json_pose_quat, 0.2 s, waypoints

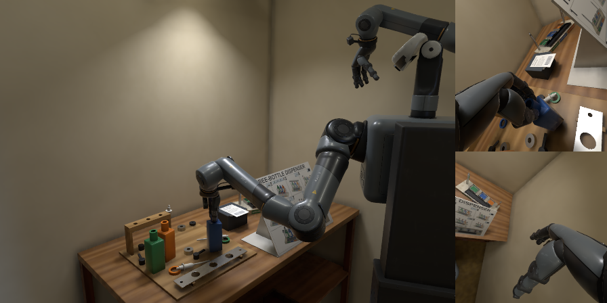R 387 117 641, -7 -39 -92, 89 39 -23, 96, tips 17 -13 122, 29 106 123, 6 107 125, -18 107 121. L 73 641 147, 0 -1 -100, -93 -36 1, 17, tips 17 -32 123, 25 -66 124, 6 -64 124, -13 -41 57. Base. Camera -967 267 653, 93 29 -23, 29 -96 -1
{"right": {"position": [0.387, 0.117, 0.641], "rotation": [0.078, 0.519, 0.830, -0.188], "gripper": 0.096, "thumb": [0.017, -0.013, 0.122], "index": [0.029, 0.106, 0.123], "middle": [0.006, 0.107, 0.125], "ring": [-0.018, 0.107, 0.121]}, "left": {"position": [0.073, 0.641, 0.147], "rotation": [0.006, 0.825, -0.566, 0.003], "gripper": 0.017, "thumb": [0.017, -0.032, 0.123], "index": [0.025, -0.066, 0.124], "middle": [0.006, -0.064, 0.124], "ring": [-0.013, -0.041, 0.057]}, "base": [0.000, 0.000, 0.000]}

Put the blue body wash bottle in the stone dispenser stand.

{"right": {"index": [0.029, 0.106, 0.124]}, "left": {"position": [0.073, 0.641, 0.164], "rotation": [0.006, 0.817, -0.576, 0.003], "gripper": 0.002, "thumb": [0.021, -0.061, 0.111], "index": [0.024, -0.047, 0.118], "middle": [0.006, -0.048, 0.117], "ring": [-0.013, -0.042, 0.057]}}
